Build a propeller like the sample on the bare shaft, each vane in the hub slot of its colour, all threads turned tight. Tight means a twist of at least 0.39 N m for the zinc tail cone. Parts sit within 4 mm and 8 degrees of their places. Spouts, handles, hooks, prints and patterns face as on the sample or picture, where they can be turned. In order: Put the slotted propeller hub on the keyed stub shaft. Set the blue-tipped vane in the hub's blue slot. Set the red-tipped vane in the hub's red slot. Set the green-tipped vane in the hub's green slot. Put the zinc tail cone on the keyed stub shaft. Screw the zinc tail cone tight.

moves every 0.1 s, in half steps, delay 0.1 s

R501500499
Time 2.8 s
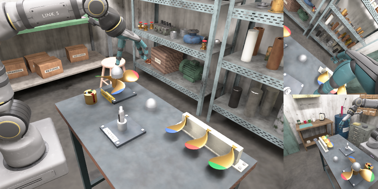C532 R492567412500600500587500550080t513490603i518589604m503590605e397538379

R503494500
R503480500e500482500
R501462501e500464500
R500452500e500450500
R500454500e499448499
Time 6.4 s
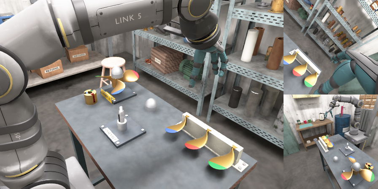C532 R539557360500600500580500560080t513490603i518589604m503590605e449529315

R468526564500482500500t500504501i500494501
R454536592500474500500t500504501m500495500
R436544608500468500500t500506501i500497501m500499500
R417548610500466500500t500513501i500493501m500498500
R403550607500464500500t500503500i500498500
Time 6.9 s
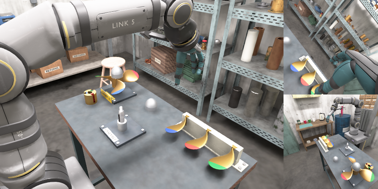C532 R532563375500600500570500571075t513495605i518583606m503584605e448529316

R398550607501464501500t500497499i500502499
R396550603501464501500
R396550600501464501500
R395550593500464500500t500498500
R393548588500466500500
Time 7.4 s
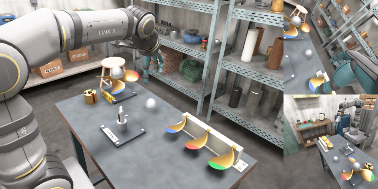C532 R507576400501600500546500589073t513497604i518582605m503583605e446529316

R393548583501466501500
R395548581501466501500
R397550581501464501500
R400550587501464501500
R403548590501464501500
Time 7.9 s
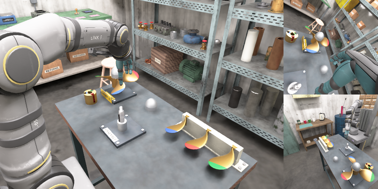C532 R483587419500600500520500598074t513496604i518583605m503583605e449529321

R405548594500464500500
R406548595500466500500
R406548598501466501500
R406548598501466501500
R406548598501464501500
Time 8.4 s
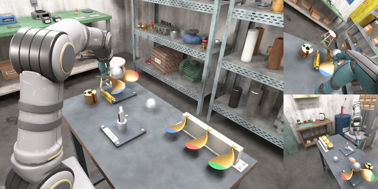C532 R462598440500600499494501600074t513496604i518583605m503583605e458533336

R406550598501464501500
R406552598501464501500
R417558587501470501500
R434566570503476500500
R459578544503484500500
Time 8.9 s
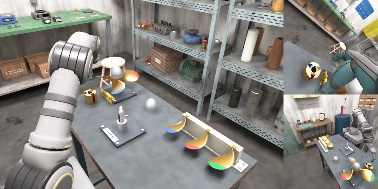C532 R441610462500600499468501595074t513496604i518583605m503583605e461547359

R480586523
R496576507
R500556500
R501528499
hold
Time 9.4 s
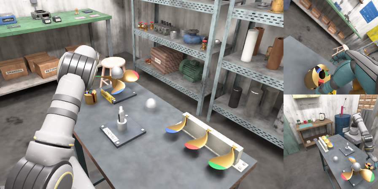C532 R437626466500600500463500593074t513496604i518583605m503583605e460556368

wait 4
R504498499
hold
hold
hold
R501508499
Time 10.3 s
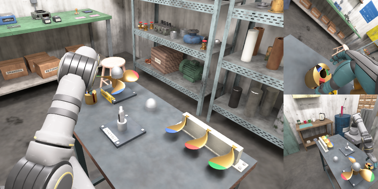C532 R437626466500600500463500593074t513496604i518583605m503583605e460557368

R500520497
R499538499
R499548499t500503500i500497500m500497500
R500544500t500505501i500496501m500498500
R500530500t501518501i500488501m500494500
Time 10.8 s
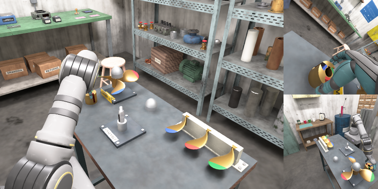C532 R437632466500600500463500593073t513496604i518582605m503582605e460559369

R501516499t500503500i500497500m500499500
Rt500513500i500491500m500495500
Rt500494499i500505499m500501500
Rt500495499i500502500m500498500
Rm500495500
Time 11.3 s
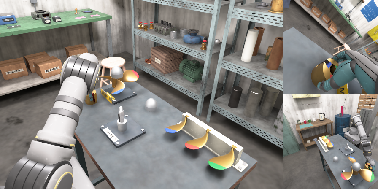C532 R437636466500600500463500593060t513504605i518576606m504578605e461560370

Rm500495500
Ri500501500m500495500
Rt500507501i500498500m500498500
Rt501522499i500488500m500493499
R501498499t502536495i499478498m500489498
Rt502537492i499477498m500487498
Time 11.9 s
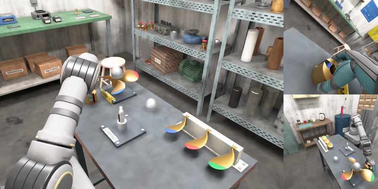C532 R437636466500600500463500593055t513506605i518574606m503574605e461560370

Rt503538490i499475496m500483497
hold
hold
hold
hold
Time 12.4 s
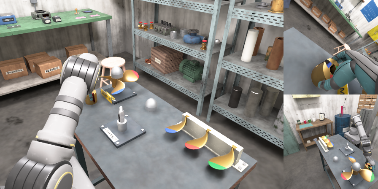C532 R437636466500600500463500593052t513507605i518572606m502572605e461561371

hold
R501484499
R501466499
R501436499500500500500
R503406497500498500500
R511388486500488500500
R522386472500476500500
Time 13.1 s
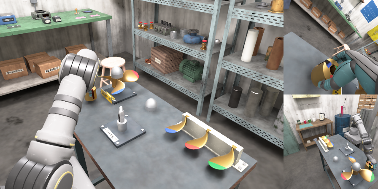C532 R437629466500600500463500593052t513507605i518572606m502572605e460557369

R542392449500456500500
R556400429500440500500
R570412412500428500500t501537490m502484497
R577426402501422501500
R584450395501420501500
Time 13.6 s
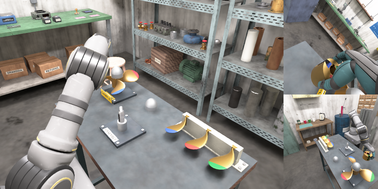C532 R446607455501600499434501575052t514507605i518572606m502572605e470551359

R588470390499418501500
R591486385499418501500
R591492382499418501500
R590496383500420500500
R587496389500424500500
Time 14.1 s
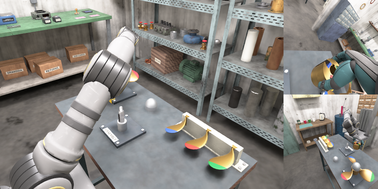C532 R463601434500600500404500530052t513507605i518572606m503573606e483550350

R576502403499434501500
R563508419497446500500
R539512446497464500500
R521510470497480500500
R507506487
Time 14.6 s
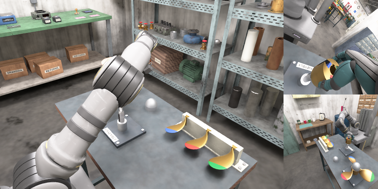C532 R480603412500600501403501478052t513507605i518572606m503573606e489551344

hold
hold
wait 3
R499494499
hold
hold
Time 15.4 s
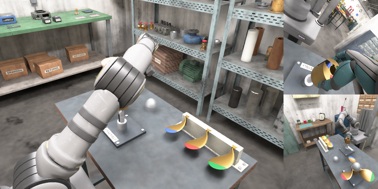C532 R481604410500600499403500474052t513507605i518572606m503573606e489552344

R500494497
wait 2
R501496496504498501500
R501498496504496501500
R501506496504496501500
R503512497504496501500
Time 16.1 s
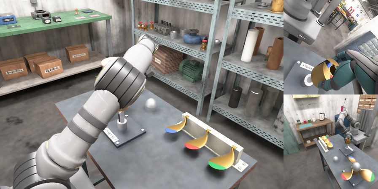C532 R481605410500600501404500473052t513507605i518572606m503573606e490551343

R501518499
R501520499
R500520497
R500522497
R500526497
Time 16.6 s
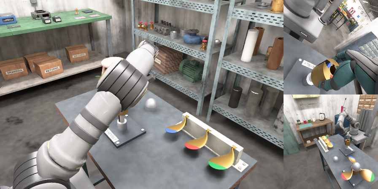C532 R481611410499600502404500472052t513507605i518572606m503573606e491552343

R500532497
R500534497
R501534499
R501530499
R500526497
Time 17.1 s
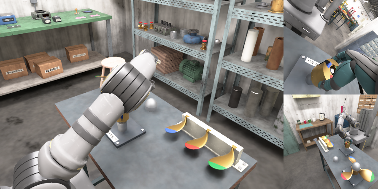C532 R481618410499600502404500472052t513507605i518572606m503573606e492555344

R500516497
R500514497t502529495i498481498m501488498
Rt500510500i499494500m500496500
Rt500499500i500501500m500501500
Rt500499500i501502500
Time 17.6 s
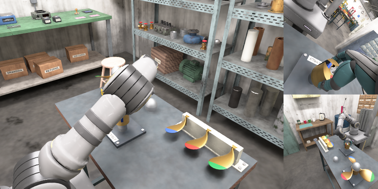C532 R481623410499600503404500472053t513506605i518572606m503573606e493556345

Rt500499500i501502500m500502500
Rt500499500i500502500m500503500
Rt501495499i500506500m500506500
Rt501491499i499509500m500508500
Rt500494500i499507500m500505500
Rt500498500i499502499m500501499
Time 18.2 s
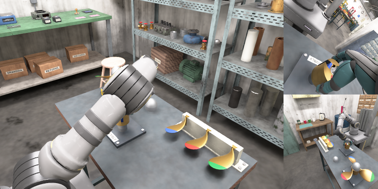C532 R481623410499600503404500472071t513498604i518582606m503581606e493556345

Ri500498499
Ri500497500
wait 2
R501488499
R501474499
R501450499
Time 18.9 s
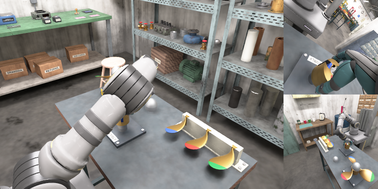C532 R481623410499600503404500472069t513498604i518580606m503580605e493556345

R503434500500502500500
R510428499499516499500
R518436496499534496500t500504500i500499499m500496500
R534454491497564489500t500509500i500493499m500491500
R548474488496590484500t500513500i500489500m500487501
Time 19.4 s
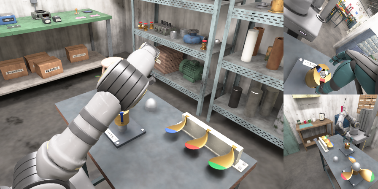C532 R482610410501600502402501480068t513499604i518579606m503580605e491551342

R559490485491610483500t500513500i500487500m500488500
R566498487489620483500t500512500i500487500m500488500
R569500487484624485500t500511500i500488500m500488500
R571502488483624486500t500509500i500495500m500495500
R571502488480622489500t500502500i500495500m500495500
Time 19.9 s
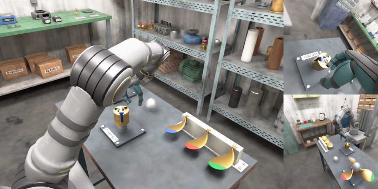C532 R495607407511599489419515556033t513516604i518562605m503561605e482540330

R571504488479620493500t500503500
R571504488479620499500t500503499i500497499
R572504487480620503500t501515496i500490497m501495498
R573502488480622506500t500502500i500499500m500499500
R573502485482622510500t501510498i500494499m500496499
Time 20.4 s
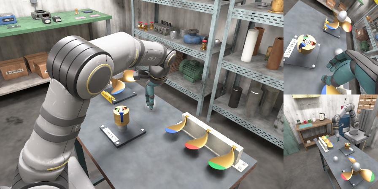C532 R510608404494595469496531595018t513524604i518555604m503556605e475536330

R575502484483622514500t499494502i500505502m500502501
R575504481485622516500
R573506480487622518500m500503501
R571506480492622520500
R571504477497622520500
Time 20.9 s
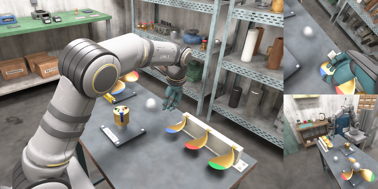C532 R525608400457588480568546557020t513524604i518556605m504556605e478539335

R569504475502620521500t500499500e525518503
R568504474506620520500e524514498
R565506474509620520500
R559516477510612515500
R548530483511596514500
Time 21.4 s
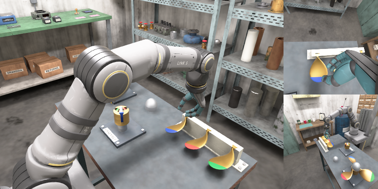C532 R540609397447580529579559484021t512522605i518557606m503556605e483543336

R528550494509566508500
R509564506504536504500
R490568521501514501500
R480562531t500503500i500497500m500497500
R478552534t501508498i500494498m500497499
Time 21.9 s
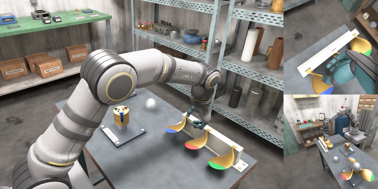C532 R546620397462574555560565453022t512522605i518557606m503556605e485545338

R479542530t500502500i500497500m500498500
R485528521t501508498i500494499m500497499
R490518513t500498501i500501501m500500501
hold
Rm500501500
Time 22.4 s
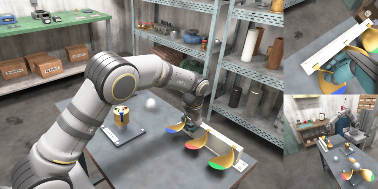C532 R542629403462574555560565453010t513529603i518551605m503553605e486547341

hold
hold
Rt500505500i500494500m500495500
Rt500506500
Ri500494500
Rt500505500i500493500m500495500
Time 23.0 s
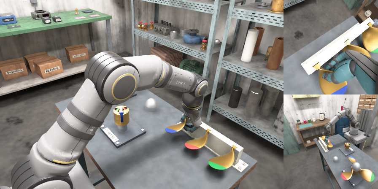C532 R542629403462574556560565453009t513528605i518549606m503550605e486547341

Rt500500499i500494500m500495500
Rm500495500
Rt500503499m500499500
Rt500509498i499494498m500500499
Rt501513497i499493497m500499498
hold
R500492500t501510497i500492497m500498499
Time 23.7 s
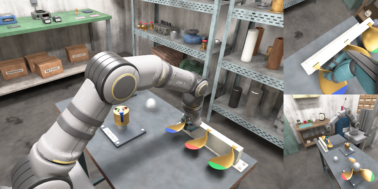C532 R542629403462574556560565453002t513530605i518545606m503546605e486547341

R500478500
R501452499i499491497
R500422500
R491402497500494500500
R475396497500484500500
